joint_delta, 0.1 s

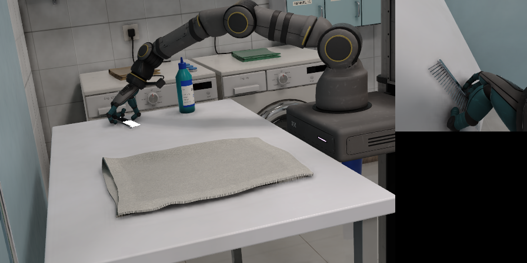R joints 34 64 -9 49 47 46 -82, 596 -328 -2, 4 -15 -99, 96 27 0, 29, tips 12 11 91, 13 69 91, 5 36 62. Torso joints 538. Camera 722 1164 374, -22 -94 -28, -96 25 -10

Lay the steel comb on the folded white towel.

R500501500499500500500493t501505500i501495500m501500500
